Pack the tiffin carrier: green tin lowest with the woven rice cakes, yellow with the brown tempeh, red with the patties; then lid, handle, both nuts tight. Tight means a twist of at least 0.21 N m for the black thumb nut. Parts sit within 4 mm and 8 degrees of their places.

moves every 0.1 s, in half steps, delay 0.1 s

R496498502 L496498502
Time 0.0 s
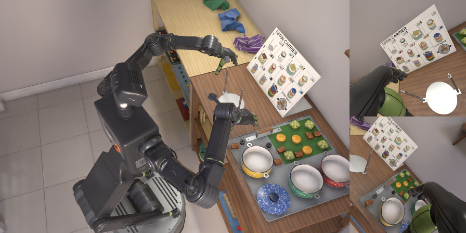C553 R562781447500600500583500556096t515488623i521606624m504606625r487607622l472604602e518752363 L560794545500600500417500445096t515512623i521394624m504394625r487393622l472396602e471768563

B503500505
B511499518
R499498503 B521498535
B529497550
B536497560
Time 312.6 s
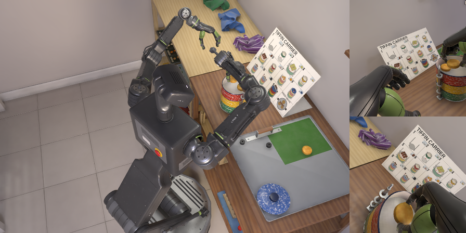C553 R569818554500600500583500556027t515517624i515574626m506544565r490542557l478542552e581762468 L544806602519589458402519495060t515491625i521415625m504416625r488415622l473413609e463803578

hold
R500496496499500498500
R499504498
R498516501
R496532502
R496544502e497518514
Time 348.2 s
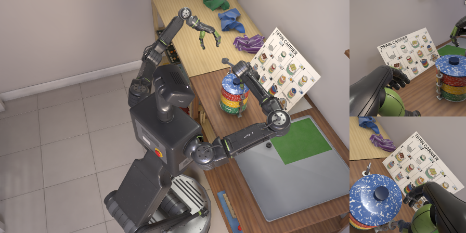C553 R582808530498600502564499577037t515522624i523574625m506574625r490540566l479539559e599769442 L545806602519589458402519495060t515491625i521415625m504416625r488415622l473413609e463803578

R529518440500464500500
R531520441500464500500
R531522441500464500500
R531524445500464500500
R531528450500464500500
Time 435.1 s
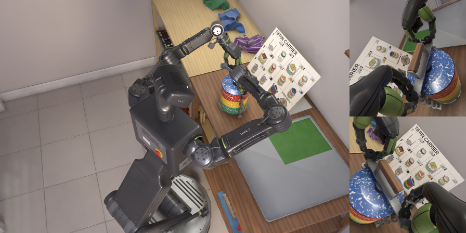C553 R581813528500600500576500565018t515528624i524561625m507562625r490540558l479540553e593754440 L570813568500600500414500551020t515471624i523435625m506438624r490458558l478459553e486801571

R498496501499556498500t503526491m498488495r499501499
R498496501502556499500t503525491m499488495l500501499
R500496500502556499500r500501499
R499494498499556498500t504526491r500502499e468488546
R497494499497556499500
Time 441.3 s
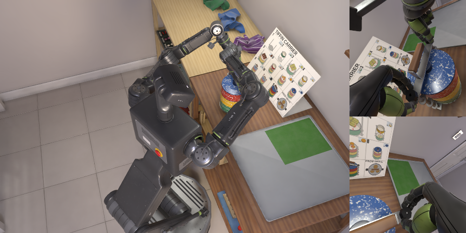C553 R580814528500600500588500452018t510530624i524561625m506564626r490543556l478541551e577753466 L570813569500600500414500551020t515471625i524435625m506438625r490458559l478459553e486801571

R501494497500502500500t503506499i499498500m500496499 Lt501497499r500501501l501501502
R501494497500498500500t499499500i500501500m500501500 Lm500501500r500501503
R499496498502466499500t499497500i500503500m500503500 Lt502495499i499504500m500502500l500501502
R499496498503432501500t500496500i500505500m500505500 Lt502491498i499506499m500504499r499500500l499500500
R500498496501416502500t503496500i500506500m500504499r500498503l500500503e536488441 Lt502490497i499507498m500505498r500499498l500499498
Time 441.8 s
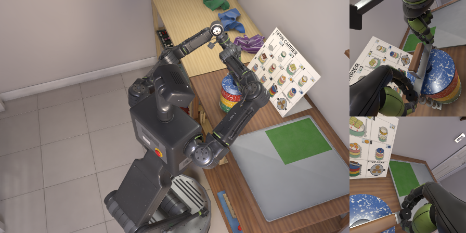C553 R581813528500600500592500461022t510527624i524562625m506566626r490543556l478541551e578753464 L570813569500600500414500551020t515471624i524434625m506437625r490458560l479460554e486801571

R500500496500412500500t504498500m500502499r500497504l500499503 Lt502492498i499505498m500504498
R500500496500412500500t504500500i500503500r500499505l501498506 Lt502493499i499504499m500502499r500499497l501499498
R498500496501412502500t503501500r500499503l500499503e544512431
R501500497501412502500l500500503 Lt502492498i499505499m500503499l500500499
R499500498501412502500t501505500i500497500m501496500r500499505l500499503
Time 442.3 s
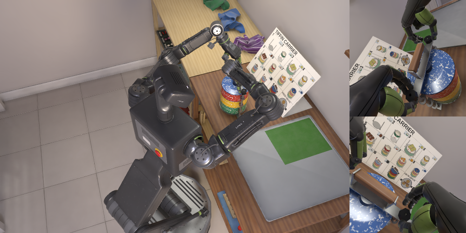C553 R581813528500600500592500540031t515524624i524569625m506570625r490541561l478540556e589752447 L570813569500600500414500551020t515471624i524435625m506437625r490457557l479459552e486801571

R498500496501412502500t499500500i500492500l501499503e540536437 Lt502494498i500504499m500502499
R501500497501418502500i500497500m500496500 Lt502495499i500503499r500500501l500500501
R503500497503452501500t498499500i500496500m500496500 Li499504499r500501501
Ri500497500m500496500 Lt502493499
R497498499m500496500 Lt502491498i499504499m500502499
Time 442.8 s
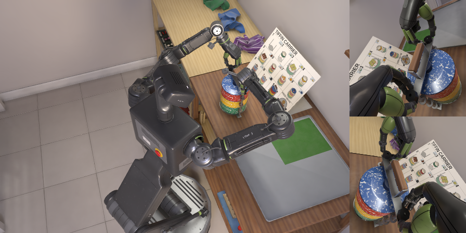C553 R581813528500600500543500590026t515523624i524563625m506564625r490540566l479539560e598760432 L570813568500600500414500551020t515472624i524435625m506438624r490458558l478459552e486801571

Rt501510498i499498499m500497499r500500499l500500499 Lr500499499l501500499
Rt502522494i498493497m499493496r500500497l500500498 Lt502492498
Rt503531489i498488495m499489494l501500497
R499498498500504500500i498487495r500500497
R500496500500516500500t503529490i498485495m500490496r500500497l501501497 Lt502493498
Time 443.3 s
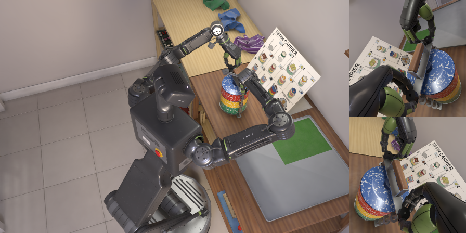C553 R581813528500600500544500590019t515527624i523562625m506560623r490540564l479539558e598760432 L570813568500600500414500551020t515471624i523435625m506438624r490457557l479459552e486801571

R498496501500530500500r500500497
R498496501500538500500r500500497l500500498
R500496500499538498500t506529489r500500497l500500498e482478529 Lt502491498i500505499m500503499
R500496500499538498500 Lt502489498
R500496500500540500500t510528490i498488495m499489495r500501498l500501498 Li499506499m500504499r500500499
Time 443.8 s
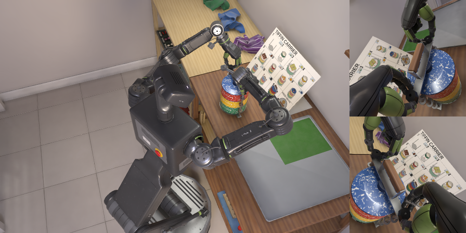C553 R581813528500600500564500577017t510527623i524560624m507560624r490540559l479540554e595757437 L570813568500600500414500551020t515471624i524435625m506438624r490457557l479459552e486801571

R499496498500540500500
R501496497500538500500t513527491i498490496l500501498 Lt502492498i499504499m499503499
R499496498500530500500t515526491r500501499 Lt502494499i500503499m499502500
R499494498499520498500i497491497m499489495l500501499 Lt502495499i500502499m500501500r500500501l500500501
R499494498499516498500t516525492r499501499 Lt502497499m501500500r500501502l500501502
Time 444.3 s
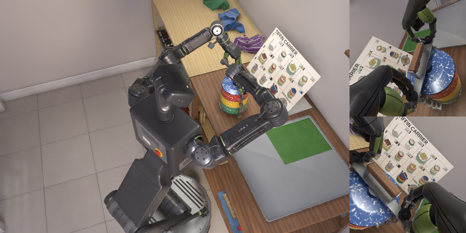C553 R581814528500600500585500552017t507528623i524559624m507561624r490541557l478541551e591754444 L570813568500600500414500551019t515471625i524435626m506438625r490457556l479459551e486801571

R499496498500514500500t517525492r499501499e488492514 Li499501499r500501504l500501503
R499496498500514500500 Lt501498500r500501504l501501503
R499498498500498500500t518525492r500502499 Lt501497500l501501503
Li500502500r500501502
hold
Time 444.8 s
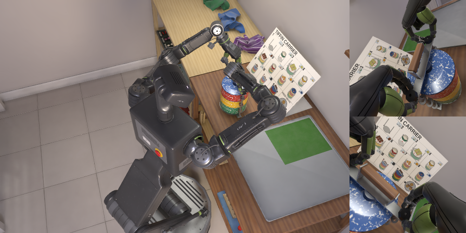C553 R581814528500600500589500546017t508528623i523559625m506560624r490542556l478542551e590753446 L570813568500600500414500551021t515472625i523435625m507437625r490459561l479460555e486801571

R497498499t518525491i498490496m499490495
hold
Rt512517496i499493498m499493497
Rt503504500i500498500m500498500 Lt501497499i500501500m499500500r500500501l500500501
Rt500498500i500501500m501502500
Rt500497500i499504500m501504500 Lt501498499
